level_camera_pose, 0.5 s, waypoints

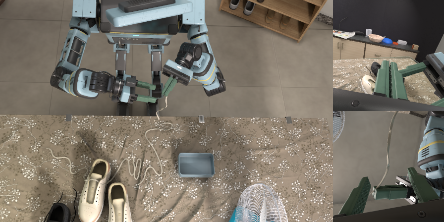R 42 1236 677, 98 21 -6, -2 34 94, 64. L 90 1193 661, -48 5 -88, -88 0 48, 2. Camera 1694, 7 90 44, 100 -8 0
R510809419598521494498534594064 L522798415452505412412500548002

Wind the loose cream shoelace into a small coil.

R515810419598521494498534594052 L522798415452505412412500548000
